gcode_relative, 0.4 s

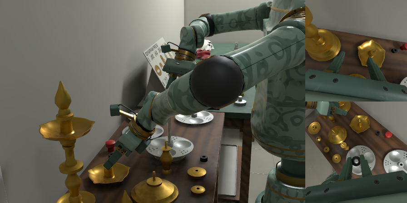R 410 20 218, 27 46 -85, 86 -51 -1, 21. L 521 284 117, 64 -4 -77, -7 -100 0, 60. Base. Camera 186 1117 593, 24 -91 -33, -97 -24 -4

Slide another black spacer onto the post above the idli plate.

T1 G91 G1 X2.8 Y4.2 Z-27.4 A0.0 B0.0 C0.0 S12.1
